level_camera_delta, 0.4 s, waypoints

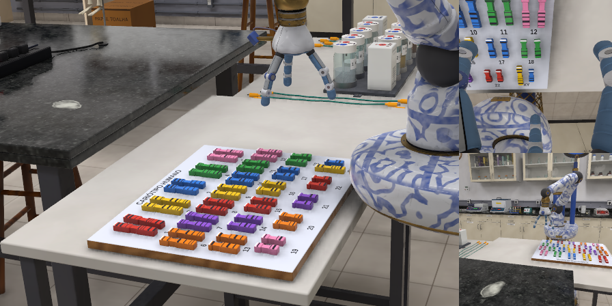R 116 473 1605, 1 100 2, 80 -2 60, 142, tips 0 -82 147, 71 41 146, -72 41 146. Base. Camera 1506, -2 35 93, 100 5 0

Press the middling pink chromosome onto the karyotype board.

done
